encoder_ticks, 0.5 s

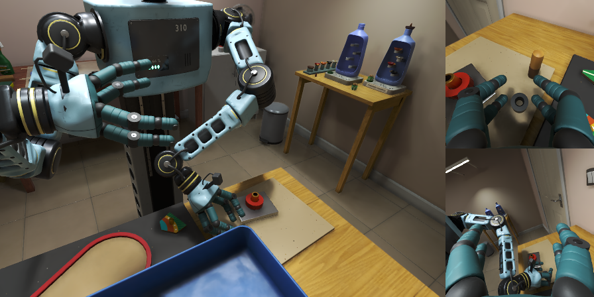R joints 19 27 15 113 113 -90 68, 430 -173 1221, 12 99 -7, 92 -13 -37, 112, tips 19 -66 131, 19 66 131, -19 66 131, -19 -66 131. L joints 71 -12 -122 78 35 -99 -133, 459 -14 865, 70 41 -58, 50 -86 0, 41, tips 19 29 131, 19 -28 131, -19 -28 131, -19 28 131. Torso joints 765. Base. Camera 786 -304 1381, -66 50 -55, 58 81 5
2266,2356,2215,3336,3332,1025,2822,112,19,-66,131,19,66,131,-19,66,131,-19,-66,131,2851,1916,662,2931,2447,925,535,41,19,29,131,19,-28,131,-19,-28,131,-19,28,131,765,0,0,2048

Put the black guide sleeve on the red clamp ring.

2266,2356,2215,3336,3332,1025,2822,112,19,-66,131,19,66,131,-19,66,131,-19,-66,131,2823,1902,646,2889,2436,946,537,22,19,19,130,19,-16,130,-19,-17,129,-19,16,129,765,0,0,2048
